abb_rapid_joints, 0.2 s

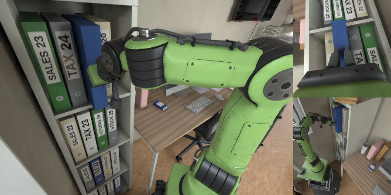R joints -62 2 -58 101 42 33 12, 423 -138 491, 54 -54 -65, 71 71 -1, 18. Torso joints 182. Camera 224 244 726, 8 -82 -57, -99 -15 8
MoveAbsJ [-62.2,1.8,-57.9,100.9,42.3,33.0,11.6], vmax, fine, tool0;
g_MoveTo 18.4;
Set_torso [182.5];

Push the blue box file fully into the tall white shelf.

MoveAbsJ [-54.1,6.9,-61.3,97.8,28.9,33.9,14.1], vmax, fine, tool0;
